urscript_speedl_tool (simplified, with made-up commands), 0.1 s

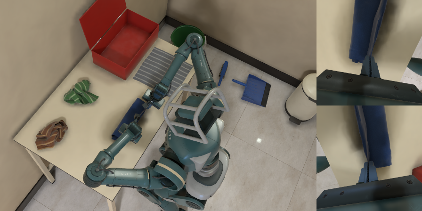R 60 1709 903, -28 96 5, -85 -27 46, 3. L -46 1711 722, -18 95 24, 83 28 -48, 2. Base. Camera 1758, 6 88 47, 100 -7 0

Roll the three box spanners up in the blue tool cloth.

right: speedl(in_tool([-0.002, -0.072, 0.007, 0.00, 0.00, 0.00]), a=5)
right: rq_move(242)
left: speedl(in_tool([0.002, 0.071, 0.008, 0.00, 0.00, 0.00]), a=5)
left: rq_move(243)
set_base([0.000, 0.000, 0.00])
